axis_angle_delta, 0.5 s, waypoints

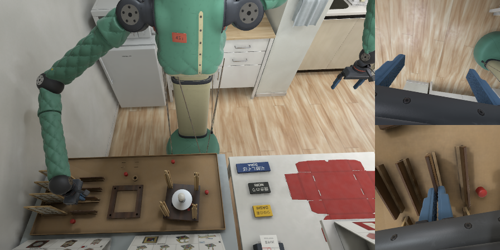R 695 -558 84, 0 0 -100, 100 5 0, 5. L 150 848 316, 0 0 -100, 0 -100 0, 110. Base. Camera 983 24 1146, -57 -4 -82, -2 100 -3

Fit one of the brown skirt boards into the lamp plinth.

right position: -0.2 14.8 10.4; rotation: -0.01 -0.04 1.00 28.0; gripper: 0.0
left position: 0.0 0.1 0.0
base: 0.0 0.0 0.0
